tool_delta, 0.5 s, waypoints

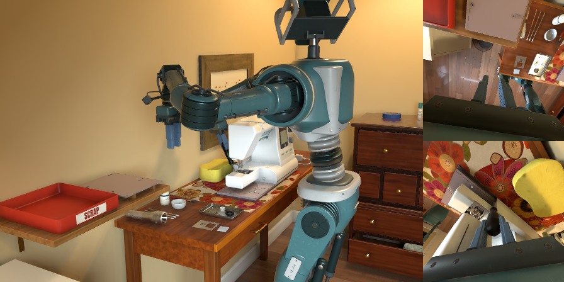R 55 438 1909, 34 94 -1, -41 16 90, 25. L -120 284 1293, 0 100 0, 51 0 86, 23. Base. Camera 1382, 0 21 98, 100 2 0

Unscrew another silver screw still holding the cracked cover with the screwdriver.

R500500502499500373475 L500500500 B500500500
